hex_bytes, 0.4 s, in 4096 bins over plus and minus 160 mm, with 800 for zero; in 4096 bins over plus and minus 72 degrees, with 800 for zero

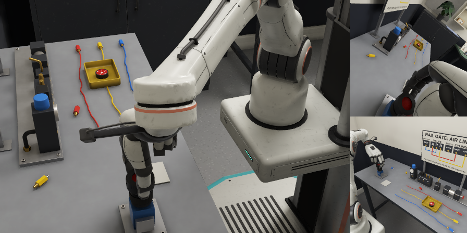R -66 658 718, 0 100 -1, -22 1 97, 48, tips 22 31 177, 34 101 178, 9 100 178, -14 61 79, -31 60 72. Camera 786, 0 59 81, 100 0 0

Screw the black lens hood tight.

7FE8097FA7FF7FE59F98D8007C68047FF82D8017FF82F801800800800800800800
